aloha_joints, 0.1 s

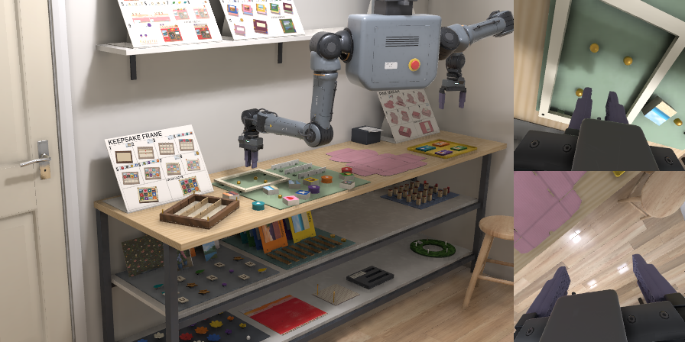R joints -36 106 16 102 -66 9 111, 389 -532 304, 0 0 -100, 0 -100 0, 94. L joints -2 -1 29 98 3 -96 -86, 371 439 91, 0 0 -100, -81 -58 0, 24. Torso joints 669. Base. Camera -2386 1228 908, 92 -27 -28, -28 -96 1
[-0.029, -0.009, 0.511, 1.711, 0.051, -1.683, -1.509, 0.25, -0.628, 1.857, 0.271, 1.776, -1.158, 0.150, 1.935, 1.00, 0.669, 0.000, 0.000, 0.000]

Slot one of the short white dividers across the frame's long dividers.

[0.021, 0.013, 0.358, 1.652, 0.063, -1.674, -1.408, 0.25, -0.627, 1.857, 0.271, 1.776, -1.157, 0.151, 1.935, 1.00, 0.669, 0.000, 0.000, 0.000]
